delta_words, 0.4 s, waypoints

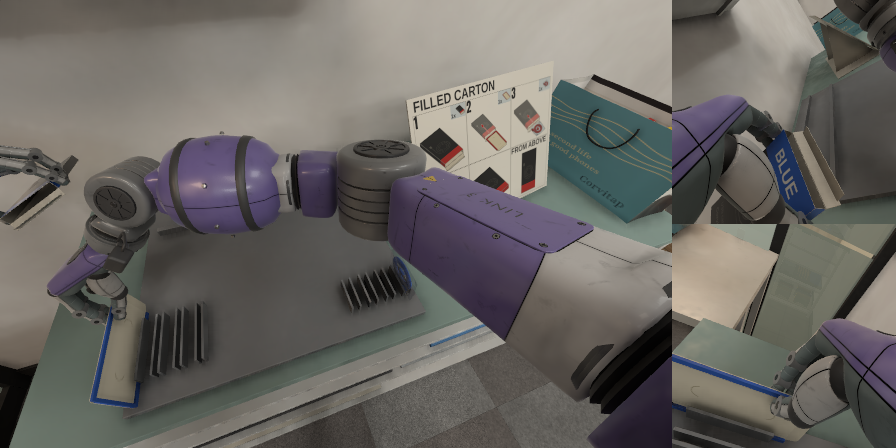R -339 401 163, 0 98 -21, -98 -4 -20, 0, tips 15 42 124, 24 52 125, 7 53 125, -10 40 63. L -489 299 313, 26 94 22, -73 34 -59, 84, tips 15 1 125, 23 -98 125, 6 -98 126, -10 -44 56. Base. Head -19 49. Camera 489, 0 76 65, 100 0 0

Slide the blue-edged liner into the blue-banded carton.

R left 1 up 14t502519492i498492497m499489494r500500496 L right 16 away 2 tipnear 3 ccw 5 close 15t500493501i500503501m500503499r500500500 B500500500
